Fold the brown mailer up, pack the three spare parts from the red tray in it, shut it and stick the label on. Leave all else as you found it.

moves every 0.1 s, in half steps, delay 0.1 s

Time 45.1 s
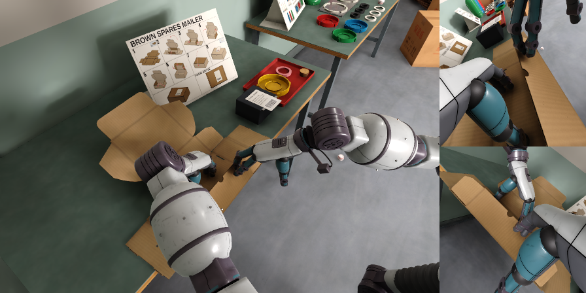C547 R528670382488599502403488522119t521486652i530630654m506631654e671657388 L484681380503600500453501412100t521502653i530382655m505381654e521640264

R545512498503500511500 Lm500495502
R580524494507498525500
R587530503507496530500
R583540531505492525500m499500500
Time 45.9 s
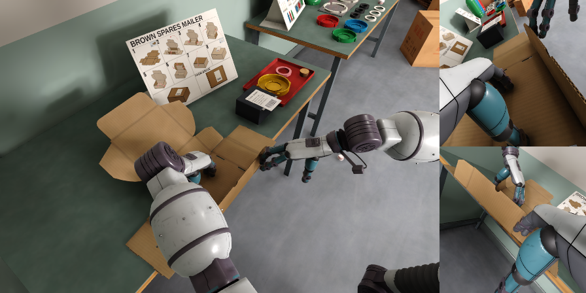C547 R552679394470595505406469514119t521486652i530630654m505633654e705644395 L484681380503600500453502412101t522502653i530382655m506381654e521640264

R476488549499480496500m500498500e471446610
R450482532498476493500e441460605 Lm500495501
R443476528498474493500m501500500
R445476516498472493500
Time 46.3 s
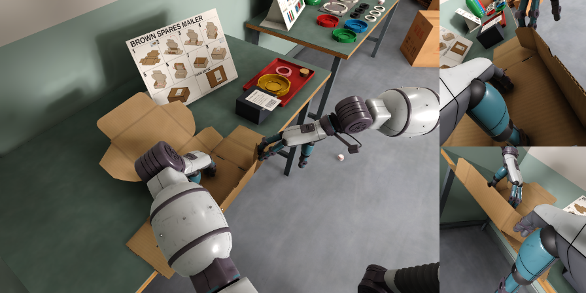C547 R548677403472596501404472501119t521486652i530630654m505629654e703632416 L484681380503600500453502412100t522503653i530382655m506381655e521640264

R444474503499472491500
R448476485499474489500
R453482470499476489500i501504498
R464490461499478489500i501505498
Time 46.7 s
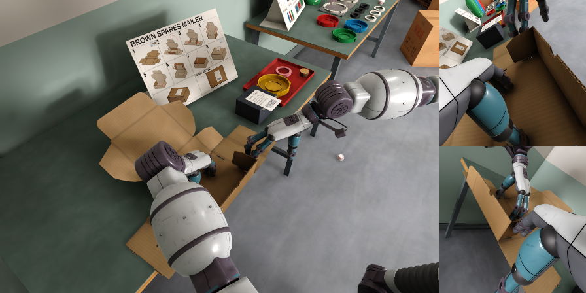C547 R539672402478598497404478483119t521486652i529627654m506630654e689626431 L484681380503600500453502412100t522503653i530382655m506382654e521640264

R474496462501480490500i501505498
R485502462501482490500i501503499
R491506462501484492500 Lt499500500
R497510463501486492500
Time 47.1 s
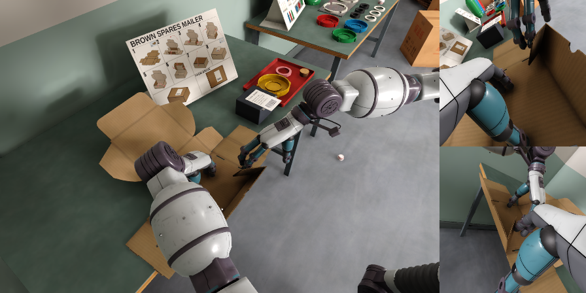C547 R535671394485599496406485470119t521486652i530631653m506630654e678626434 L484681380503600500453502412101t522503653i530382655m506381654e521640264

R501512471502488494500i501500500 Lt499499500
R501510484
Ri501499500 Lm500496502
R499502502498500499500i500499500
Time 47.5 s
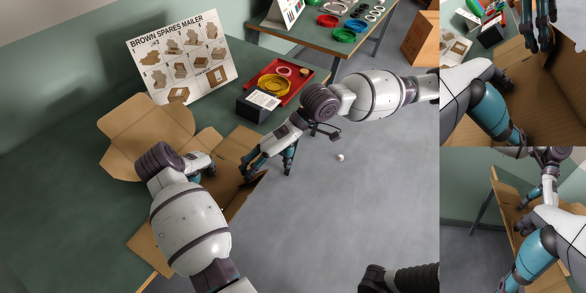C547 R536673389488599496407488464119t521486652i530631653m506630654e674627434 L484681380503600500453502412100t521502653i530382655m506381654e521640264

Ri500496501
Ri500493502
R497502501i500491503
Ri500492503
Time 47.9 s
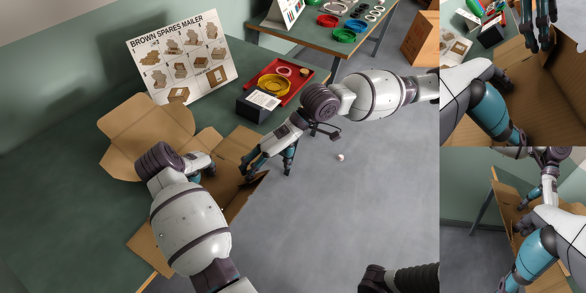C547 R536673389488599496407488464119t521486652i530626654m506630654e674627434 L484681380503600500453502412100t521502653i530382655m506381654e521640264

Ri500493502
Ri500496501
Ri500499500
Ri500499500
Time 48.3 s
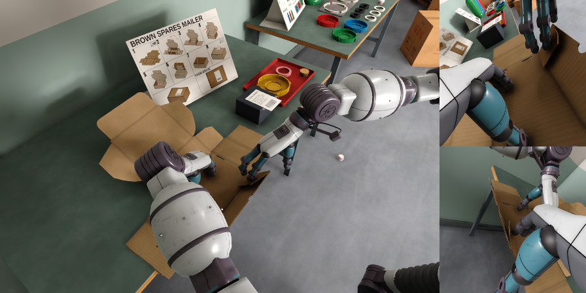C547 R536673388488599496407488464119t521486652i530620656m506630654e674627434 L484681380503600500453502412100t521502653i530382655m506381654e521640264

R496490507499502497500
R492454518494508494500
R485424533488516492500i500498501 Lm500497502
R484424543483524488500i500504499
R485444546480530485500i500509498
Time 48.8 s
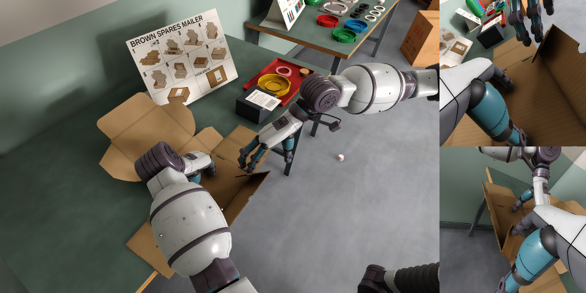C547 R535665391491599492405489470118t521486652i530619656m506630654e672625437 L484681380503600500453502412100t521502653i530382655m506381654e521640264

R485462546478532484500i500510497
R483470545478530484500i500507498 Lt500500499
R483478545478530484500
R484482543478530484500 Lt501500500
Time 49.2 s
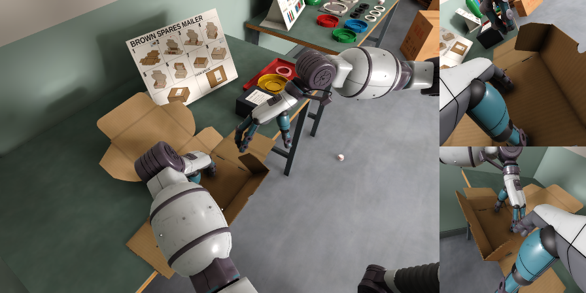C547 R532655400498598479400496492119t521486652i530628654m506630654e669623439 L484681380503600500453502412100t521502653i530382655m506382655e521640264

R487486542480532485500
R485488539480530485500 Lt500500501
R485492539480530485500 Lm500496501
R483496539480530485500
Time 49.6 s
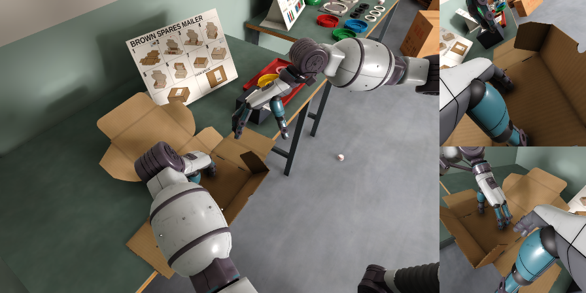C547 R530651407502593464401507513119t521486652i530630653m506630654e666623439 L484681380503600500453502412100t521502653i530382655m506382655e521640264

R483498539480532485500
R482498536479532487500
R482500536479530487500
R482502536480530485500
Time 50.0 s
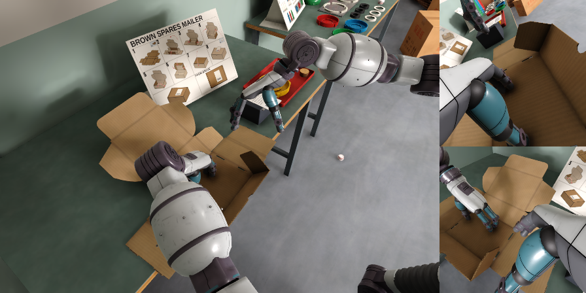C547 R527650413502587450407521531119t521486652i530630653m506630654e662623439 L484681380503600500453501412100t521502654i530382655m506381654e521640264

R483504534478530484500
R481506534480532485500 Lt500501499
R481508532480530485500
R480510529480530485500 Lm500497502
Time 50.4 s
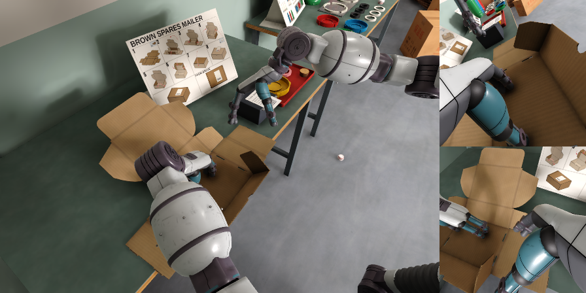C547 R524649420499578437419536546119t521486652i530630653m506630654e658624438 L484681380503600500453501412100t521502653i530382655m506381654e521640264

R478512529480530485500
R478512531480532485500
R476512530480532485500 Lt500500501
R476514528480530485500
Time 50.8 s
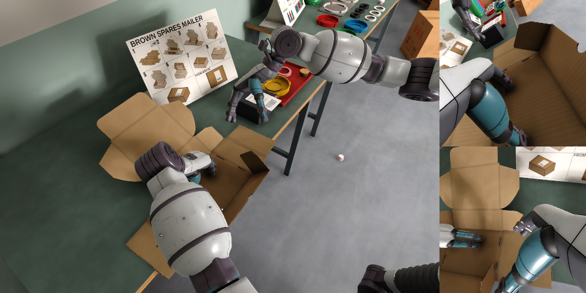C547 R519651425492568427434551555119t521486652i530630653m506630654e654626437 L484681380503600500453502412101t521503653i530382655m506382654e521640264

R475518526480530485500
R473520525480530485500
R471520524480532485500 Lt500501500
R467522525480530485500 Lt500498500i500502500m500501501
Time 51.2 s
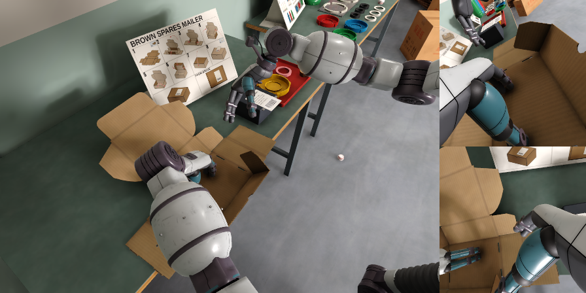C547 R514653430482558420453566559119t521486652i530630653m506630654e648627435 L484681380503600500453501412100t521503654i530382655m506382654e521640264

R465524523478530484500 Lt500493501i500504501m500503501
R461526523480530485500 Lt500489501i500507501m500504500
R459530523480532485500
R452536525480530485500 Lt500492501i500502500m500503501
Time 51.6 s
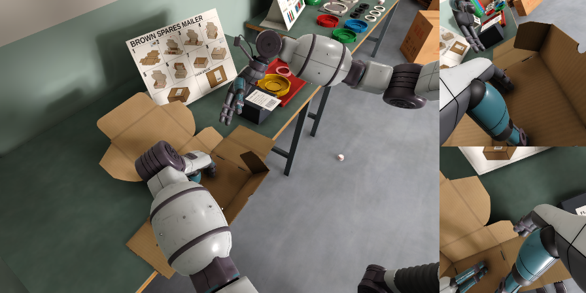C547 R507656434471548417472579555119t521486652i530630653m506630654e641629433 L484681380503600499453501412097t521501654i530386656m506382654e521640265

R438544530481528486500 Lt500495500i500499499m500502501
R431544526487524489500 Lt500499500i500498499m500501501
R448530506494514494500 Li500497500
R468512483 Lt500501500i500497500
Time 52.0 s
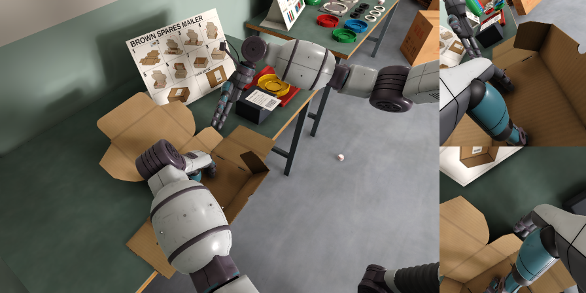C547 R495663439459540418490587547119t521486652i530630653m506630654e628629429 L484681381503600498453500412094t521498654i530387655m505382653e521640265

R479500474 Lt500501500m500500502
R486494470503500503500 Lt500502500i500498500
R506484468503498516500
R526476466506494527500e572530492
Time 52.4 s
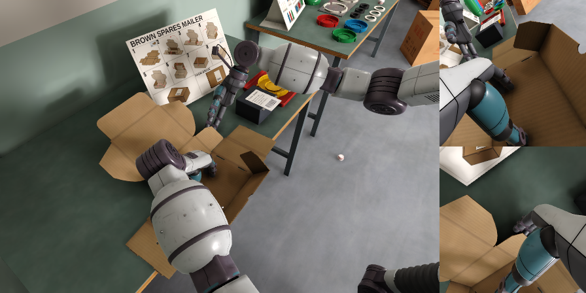C547 R491664435458540419491588548119t521486652i530630653m506630654e625629427 L484681381503600498453500412095t521499654i530384655m505383653e521640265

R541472465507494532500
R539468462505494531500
R527466454503494522500
R512466449500496513500m500498501
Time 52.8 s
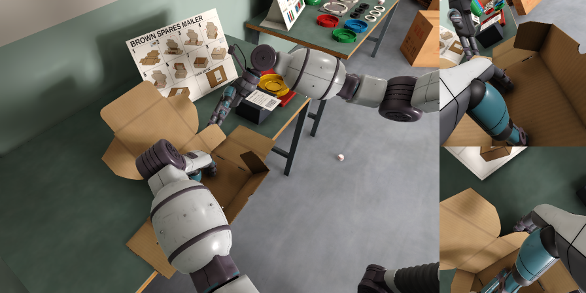C547 R497658428453535419473582551119t521486652i530630653m506632654e640636425 L484681381503600499453500412096t521499654i530383655m505383653e521640265

R490470446495498503500
R472482449491498495500m500497501 Lt500502499
R455490458484494491500
R446500466482492490500m500499500
